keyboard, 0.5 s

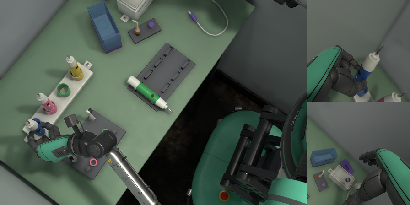R 30 955 615, 0 100 0, -91 0 42, 96, tips 15 -12 123, 21 106 124, 4 106 125, -13 107 122, -28 104 102. L -302 1147 224, -55 57 61, 74 -1 67, 13, tips 14 -27 124, 15 -64 126, 7 -45 62, -10 -43 56, -22 -42 51. Base. Camera 1309, 1 97 26, 100 -2 0

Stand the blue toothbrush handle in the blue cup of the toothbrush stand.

L> a26 f24 w27 q3 x13
